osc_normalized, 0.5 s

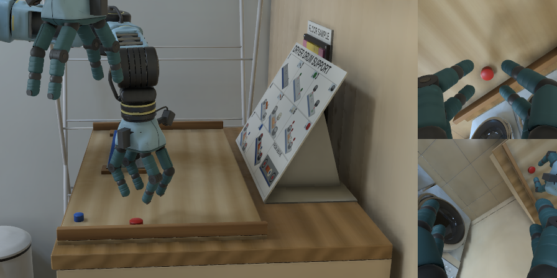R 570 -20 305, 0 0 -100, 0 100 0, 112, tips 19 -66 131, 19 66 131, -19 66 131, -19 -66 131. L 544 164 74, 0 5 -100, 100 -9 -1, 32, tips 19 24 131, 19 -24 131, -19 -25 131, -19 24 131. Base. Camera 1146 -657 473, -47 83 -29, 87 50 1

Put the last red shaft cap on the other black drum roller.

[0.000, 0.000, 0.000, 0.000, 0.000, 0.000, -1.00, 0.000, 0.000, 0.000, 0.000, 0.000, 0.000, 0.000, 0.000, 0.000, 0.000, 0.000, 0.000, 0.000, 0.002, -0.257, 0.000, 0.000, 0.000, 0.42, 0.000, 0.000, 0.000, 0.000, 0.000, 0.000, 0.000, 0.000, 0.000, 0.000, 0.000, 0.000, 0.000, 0.000, 0.000]
